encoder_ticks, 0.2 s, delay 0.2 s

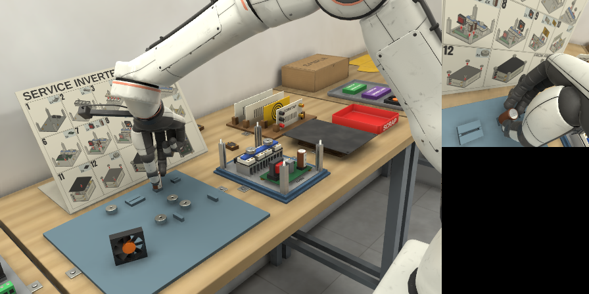R joints -13 27 93 -60 60 74, 718 43 47, 0 0 -100, 63 -78 0, 18, tips 21 46 176, 34 84 178, 9 86 178, -14 57 94, -30 55 85. Torso joints 445. Base. Camera 9 607 512, 60 -68 -42, -77 -63 -7
1895,2352,3102,1364,2736,2886,18,21,46,176,34,84,178,9,86,178,-14,57,94,-30,55,85,445,0,0,2048

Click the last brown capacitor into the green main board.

1895,2352,3102,1364,2736,2886,16,21,45,176,34,83,178,9,80,178,-14,57,93,-30,55,85,445,0,0,2048
